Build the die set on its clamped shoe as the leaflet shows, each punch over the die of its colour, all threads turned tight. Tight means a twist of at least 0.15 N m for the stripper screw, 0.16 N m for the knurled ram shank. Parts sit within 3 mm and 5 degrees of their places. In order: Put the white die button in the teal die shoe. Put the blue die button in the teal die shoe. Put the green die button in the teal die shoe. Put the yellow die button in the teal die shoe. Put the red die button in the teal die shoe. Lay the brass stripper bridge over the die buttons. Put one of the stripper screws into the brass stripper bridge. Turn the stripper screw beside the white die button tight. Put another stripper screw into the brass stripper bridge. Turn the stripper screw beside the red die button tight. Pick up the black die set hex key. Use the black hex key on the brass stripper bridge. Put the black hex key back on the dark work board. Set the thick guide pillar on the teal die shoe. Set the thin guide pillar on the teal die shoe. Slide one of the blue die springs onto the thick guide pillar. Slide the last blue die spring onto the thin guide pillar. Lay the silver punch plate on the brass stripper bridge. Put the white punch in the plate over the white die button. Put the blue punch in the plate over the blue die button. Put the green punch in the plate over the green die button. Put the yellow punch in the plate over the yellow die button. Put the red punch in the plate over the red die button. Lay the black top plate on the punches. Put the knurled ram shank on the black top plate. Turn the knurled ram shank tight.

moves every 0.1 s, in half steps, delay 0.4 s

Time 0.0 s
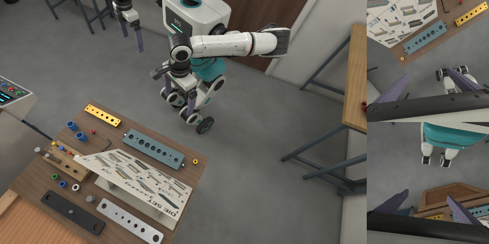C562 R441655446500600500563500423128e412601514 L498656360500600500436500577128e571595376

hold
B500500503
B500500511
B500500522
B500500533
L502500499 B500500543
R500500498 B500500552
L502500500 B500500560
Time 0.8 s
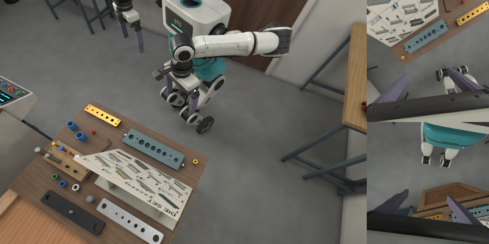C562 R442655444500600500565500424128e412601513 L500656360500600500435500576128e572595377

R502500499 L502500500 B500500566
B500500571
B500500575
B500500577
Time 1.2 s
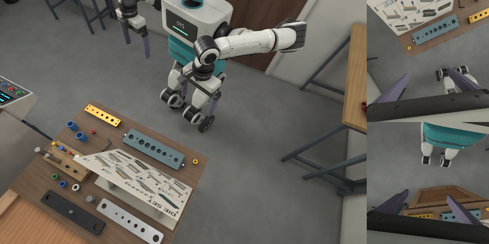C562 R449655433500600500575500434128e410601498 L519656358500600500425500566128e586595384

B500500578
B500500577
B500500574
B500500570
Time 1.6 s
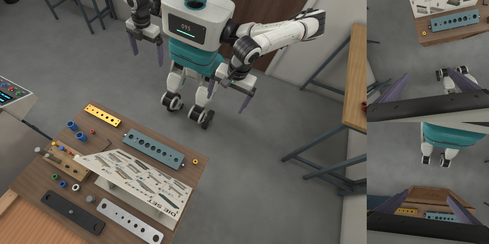C562 R464655418500600500588500452128e411601473 L548656360500600500412500547128e608595400

B500500565
B500500558
B500500549
B500500540
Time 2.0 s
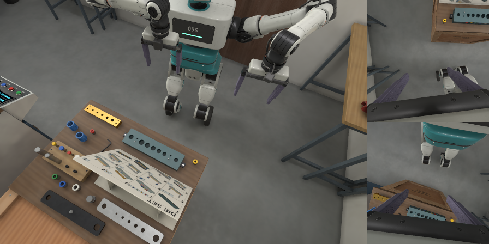C562 R482655406500600500597500474128e417601447 L578656369500600500403500526128e626595422

R498500500 L498500500 B500500531
B500500520
B500500509
R498500501 L499500498 B505500500
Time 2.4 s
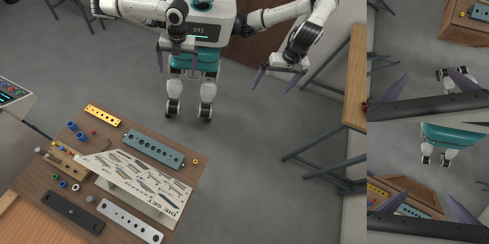C562 R497655400500600500600500491128e427601429 L597656380500600500400500509128e637595442

B515500494
B528500490
L499502496 B540500487
B549499484
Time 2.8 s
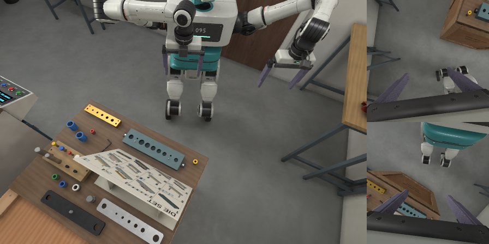C562 R501655399500600500600500496128e431601422 L602656384500600500400500504128e640595449

B556499482
B561499480
B563499480
B563499480
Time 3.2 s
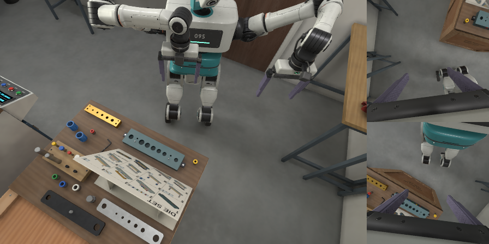C562 R497655386500600500600500492128e428601414 L598656368500600500400500507128e638595435

B559499481
B553499482
B545499485
B535499488
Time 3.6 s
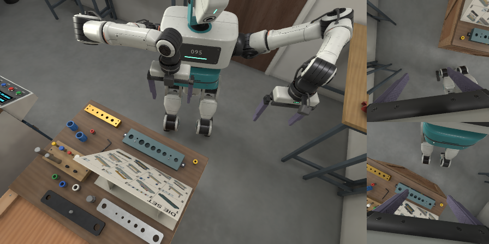C562 R489655361500600500599500486128e422601394 L588656336500600500401500513128e632595402

B523500492
B511500496
hold
hold
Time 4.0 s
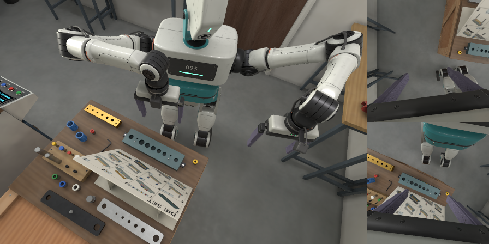C562 R481656340500600500598500481128e415601375 L579656310500600500402500518128e626595372

hold
hold
hold
hold
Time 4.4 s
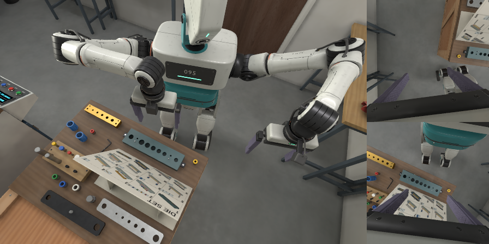C562 R479655336500600500598500480128e413601371 L577656306500600500402500520128e623595364

R482488491502514500500
R460476480502532499460
R437468470505550497460
R421466462507562498460
R414468456507570498500e478498523
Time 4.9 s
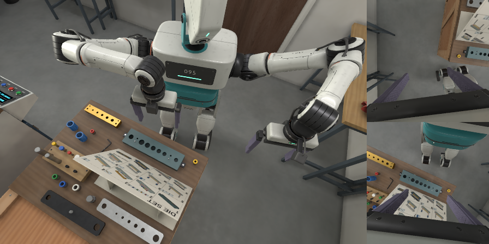C562 R479655336500600500598500479128e413601371 L577656306500600500402500520128e623595364

R410474453505572497460e480498524
R410476453503572495460e481502520
R410480453503572495460e484504515
R410486453503572495463e487504509
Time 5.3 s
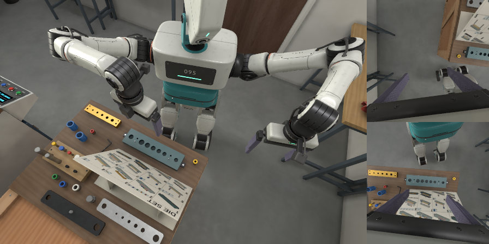C562 R464648329503600504581500442111e409601374 L577656306500600500402500520128e623595364

R411490452501572494500
R409496449499574494500
R409502449499574494500
R409508449499572494500
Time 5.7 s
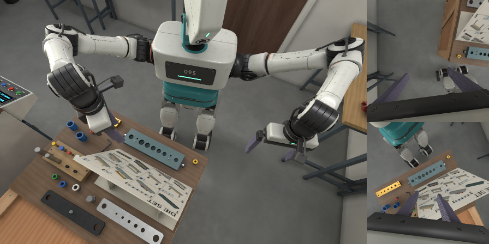C562 R444643319510599504538500408050e405601379 L577656306500600500402500520128e623595364

R409514449498572493500
R409526449495572495500
R411534450495570497500
R415546452495566497500e491518496
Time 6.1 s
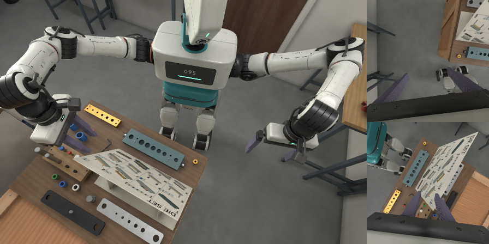C562 R424643308517599498483500402045e403603379 L577656306500600500402500520128e623595364

R423558454495560497500e488522497
R429570460495554497500
R438580466494546499500
R451590474496538501500
